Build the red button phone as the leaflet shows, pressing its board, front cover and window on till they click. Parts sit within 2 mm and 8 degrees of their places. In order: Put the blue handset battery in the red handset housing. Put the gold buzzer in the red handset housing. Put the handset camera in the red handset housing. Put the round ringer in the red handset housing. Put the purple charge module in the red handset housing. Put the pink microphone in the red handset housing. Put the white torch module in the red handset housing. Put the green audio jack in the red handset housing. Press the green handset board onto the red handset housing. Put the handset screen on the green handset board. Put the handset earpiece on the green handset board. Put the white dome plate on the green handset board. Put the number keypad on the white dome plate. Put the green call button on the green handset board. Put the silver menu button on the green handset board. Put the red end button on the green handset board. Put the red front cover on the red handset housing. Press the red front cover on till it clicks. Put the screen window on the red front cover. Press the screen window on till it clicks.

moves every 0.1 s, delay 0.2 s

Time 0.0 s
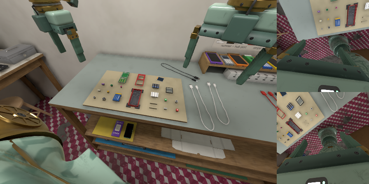C545 R543539304500600499583500444110e585494245 L440544339500600501583501444110e392490284 E534545

hold
L500500499 E491497
E469490
R500499499 E438480
L500499500 E405470
E379461
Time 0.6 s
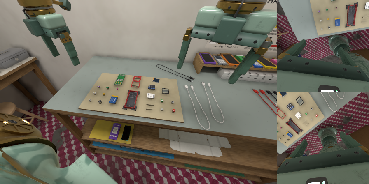C544 R538540307500600499587500451110e584495251 L432545334499600501587501450110e389490276 E530544

E363456
E360455
E368458
E389464
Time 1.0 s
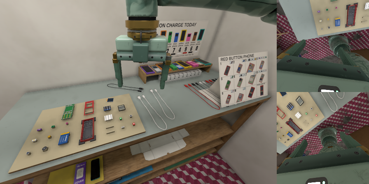C534 R494543314500600499600500501110e561498289 L389548284499600500600501500110e380494212 E500534

E420474
E455485
hold
hold
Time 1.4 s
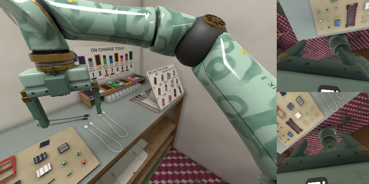C526 R456547301500600499589500546110e527502309 L375552228499600500589501545110e400497159 E473526

hold
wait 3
E503502
E521508
E551520
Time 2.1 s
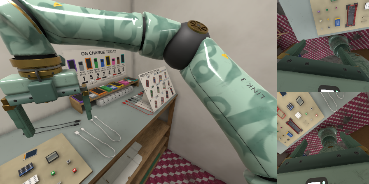C525 R453547299500600499587500549110e524502310 L375552222499600500587501549110e403498155 E471525

E585533
E614544
E632551
E636552
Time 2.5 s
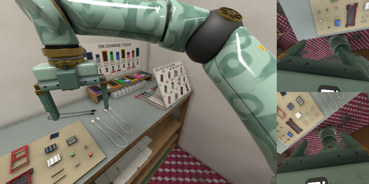C529 R466545307500600499594500533110e538501305 L377550245499600500595501532110e392496174 E481529

E626548
E602539
E568526
hold
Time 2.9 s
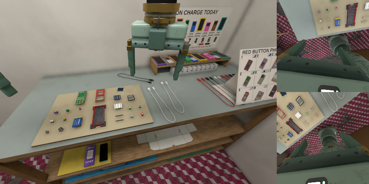C542 R515540314500600499597500476110e575496273 L407546311499600501597501475110e380491244 E514542

hold
hold
hold
hold
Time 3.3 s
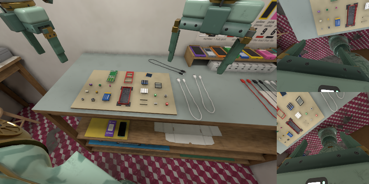C547 R535539309500600499589500454110e583494255 L428544332499600501588501453110e387489272 E528547

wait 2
B502499502
B506498506
B511496511
B517494516
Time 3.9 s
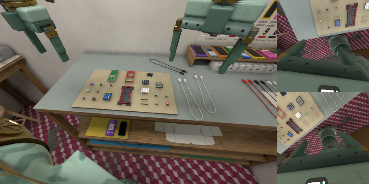C547 R535538309500600499589500454110e583494255 L429544332500600501588501453110e387489273 E528547

B521493520
B522492522
B522492522
B521492521
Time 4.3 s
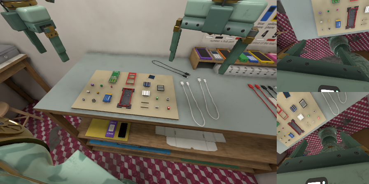C547 R535539309500600499589500454110e583494255 L429544332499600501588501453110e387489273 E528547

B519493518
B515495514
B509497509
hold
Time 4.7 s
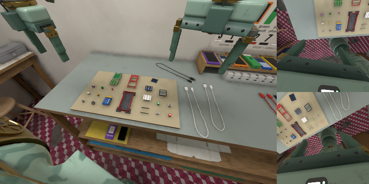C547 R535539309500600499589500454110e583494255 L429544332499600501588501453110e387489273 E528547

hold
hold
hold
hold
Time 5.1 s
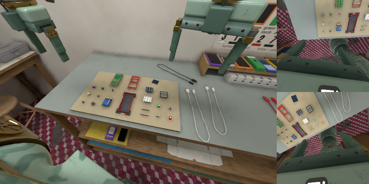C547 R535538309500600499589500454110e583494255 L429544332500600501588501453110e387489273 E528547

L499500499
L496502499500500499500
L493507499500501498500
L490513498499502497500
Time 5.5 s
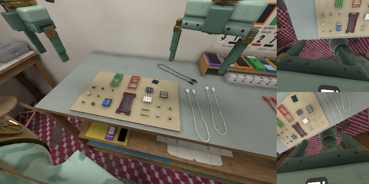C547 R535539309500600499589500454110e583494255 L429544332499600501588501453110e387489273 E528547

L488518497498503495500
L488524497498505494500e480530500
L491529497498508494500e479537503
L497534497498510493500e481541507
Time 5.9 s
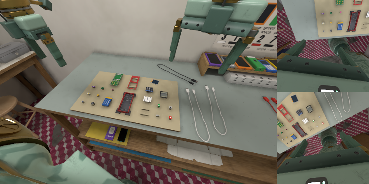C547 R535539309500600499589500454110e583494255 L424549331505600499587495451110e382496272 E528547

L505538497498513493500e485543511
L513539497498516494500e489544516
L521538498499520495500e495544523
L529535499500523495500e501541528
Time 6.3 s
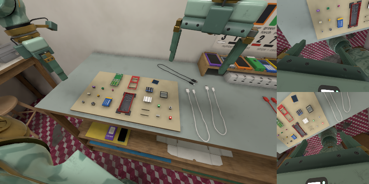C547 R535539309500600499589500454110e583494255 L423565330515599494577484438110e373514274 E528547

L534531499501525496500e506537531
L536526499503526498500e511529533
L537520499505527500500e516520535
L535515499506527502500e519514534
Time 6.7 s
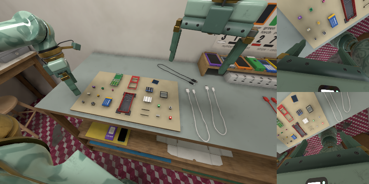C547 R535539309500600499589500454110e583494255 L435581330519597487550479416110e373532286 E528547

L532510500507525503500e519509532
Re499499500 L527507501507523504500e520501528
L521504501507521504500e519495524
L517501502508519505500e517493520
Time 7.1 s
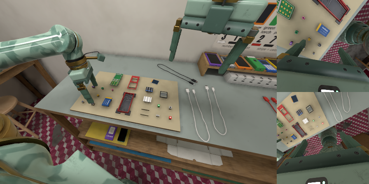C547 R535539309500600499589500454110e583494255 L451588330511599489512488402110e381539301 E528547

L513500501506514505500e515493516
L508500501504510503500e510494510
L504499501503506502500
L502499500
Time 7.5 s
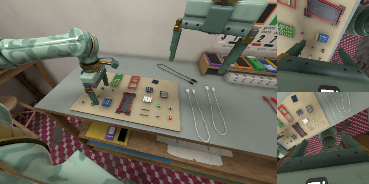C547 R535539309500600499589500454110e583494255 L459589331502600497485497401110e389537310 E528547

hold
hold
hold
hold
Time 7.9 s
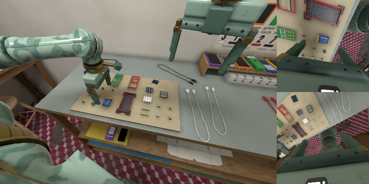C547 R535539309500600499589500454110e583494255 L460589332500600500480500402110e391536312 E528547

hold
L499499499
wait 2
R501499499 L500503499501501500460
R509499496 L501523500501501500460
R519500491 L502540500501501500464
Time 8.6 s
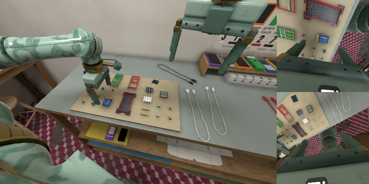C547 R535539309500600499589500454110e583494255 L460589331500600500480500402110e390536312 E528547

R531500487 L502531500
R541500483 L501513499
R546499480 L500503499
R547499479
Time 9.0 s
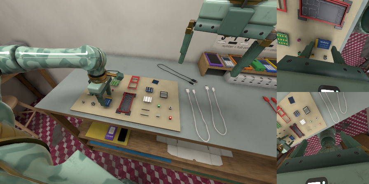C547 R543539305500600500589500454110e590494250 L461601332500600501478501402060e391539312 E528547

R548499479
R547499480
R545500481 L500500499
R541499483
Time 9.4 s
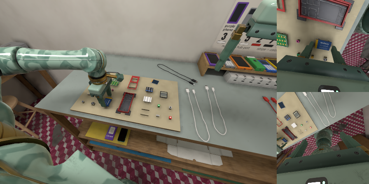C547 R564539297499600500589500454110e604495237 L461602332500600501478501402060e391539312 E528547

R531499487
R520499491
R510499496
hold
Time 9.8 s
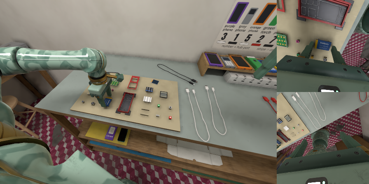C547 R581539290499600500589501454110e612497225 L460602332500600501478501402060e391539312 E528547

hold
hold
L500503500
L500505500
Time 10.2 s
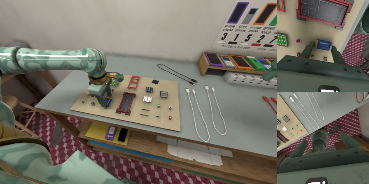C547 R584539289500600500589500454110e613497224 L461602332500600501478501402060e391539312 E528547

L499504500
L499503500
hold
hold
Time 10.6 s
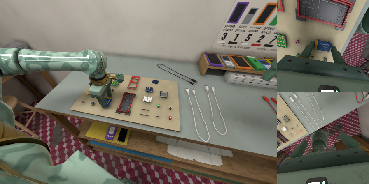C547 R584539289500600500589500454110e613497224 L460604332500600501478501402060e391540312 E528547

R500500499 L500499499500499500497
L500499499500499500496
hold
L500500500500500500497
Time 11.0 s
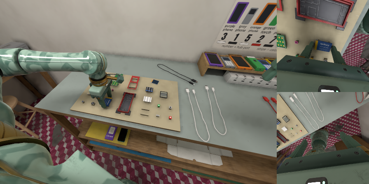C547 R584539289500600500589500454110e613497224 L460604332500600501479501402057e391540312 E528547

hold
L500500500500500500497
hold
hold
L500500499501500500496
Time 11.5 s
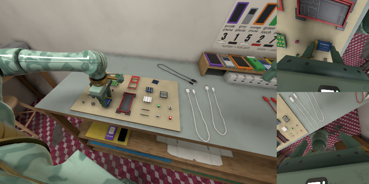C547 R584539289500600500589500454110e613497224 L461604332500600501479501402053e391540312 E528547

L500500499501500500509
hold
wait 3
L499495500
L501490499
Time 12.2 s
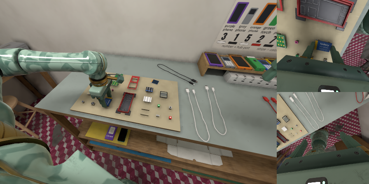C547 R584539289500600500589500454110e613497224 L461604332500600502479502402053e391540312 E528547

L512489498
L525490496
L538494494
L546498493e542493529
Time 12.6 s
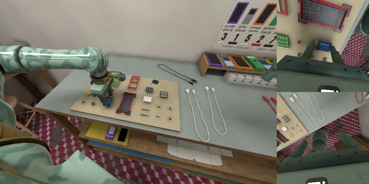C547 R584539289500600500589500454110e613497224 L464601331500600502479502402053e393539314 E528547

L540505493
L528510495
L515510497
L504507499
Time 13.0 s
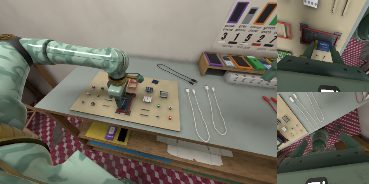C547 R584539289500600499589500454110e613497224 L481601328499600502479502402053e408537325 E528547

L500504500
hold
hold
hold
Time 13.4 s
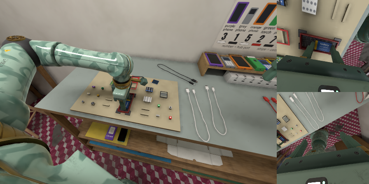C547 R584538289500600500589500454110e613497224 L484604328500600502479502402053e412539327 E528547

hold
L499501499500500502500
L499502499
L500502500500500501500
L500502500500500501500
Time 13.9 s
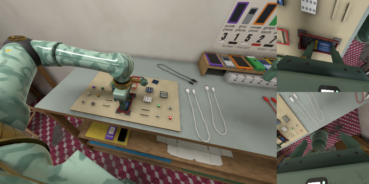C547 R584538289500600500589500454110e613497224 L484605328498600502479502402053e413539327 E528547

hold
hold
hold
hold
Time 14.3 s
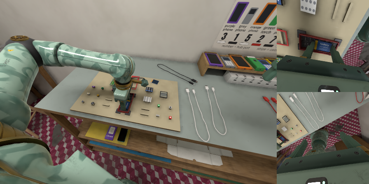C547 R584538289500600500589500454110e613497224 L484605328497600502479501402053e414539327 E528547

hold
L499500499500500500510
L499500499500500500504
L500500500500500500497
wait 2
L500500499500500500497
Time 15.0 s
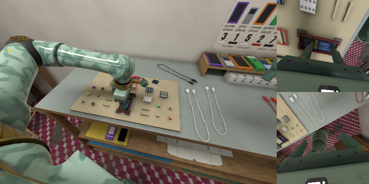C547 R584538289500600500589500454110e613497224 L484606328497600502479501402058e414539327 E528547

hold
hold
hold
hold
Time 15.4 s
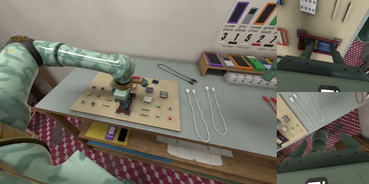C547 R584538289500600500589500454110e613497224 L484606328497600502479501402057e414539327 E528547

hold
L500491500
L498484500500500500497
L489486503
L479492507500500499497
L468496512
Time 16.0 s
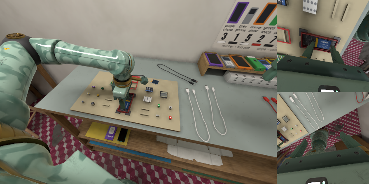C547 R584539289500600500589500454110e613497224 L483601328497600502479501402054e413537327 E528547

L461497515500500500497
L458498516500500500500
L458499516500500499497
L457499516
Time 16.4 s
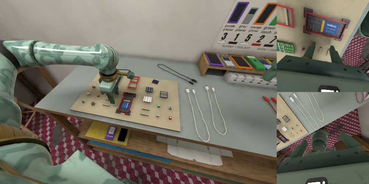C547 R584538289500600500589500454110e613497224 L468600334499600502479501402048e400538320 E528547

L458500515500500500497
L467504512
L477507509500500500497
L488507505
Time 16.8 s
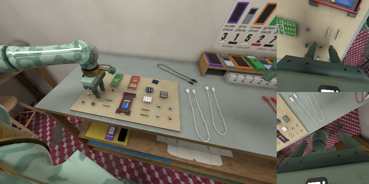C547 R584538289500600500589500454110e613497224 L450600341500600501479501402042e387539308 E528547

L496505501500500501497
L500503500
L501501500501500500497
L500500499
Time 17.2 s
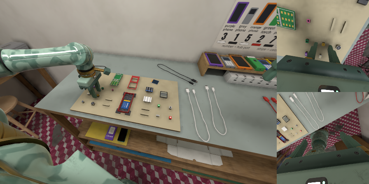C547 R584538289500600500589500454110e613497224 L445603343499600501479501402036e384540304 E528547

L500499499500500500497
hold
L500500500500500500497
hold
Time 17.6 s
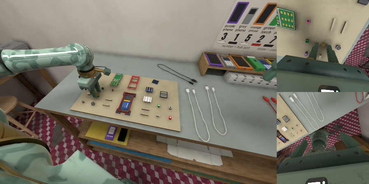C547 R584538289500600500589500454110e613497224 L445603343499600501479501402030e384540305 E528547

L500499499500500500497
L500499499
L500500499500500500497
L500503499
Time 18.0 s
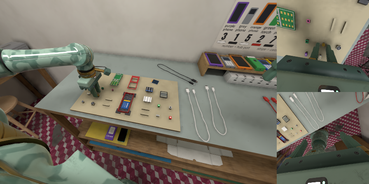C547 R584538289500600500589500454110e613497224 L445603343499600501479501402024e384540305 E528547

L500504499500499500497
L499503499
hold
L500499499
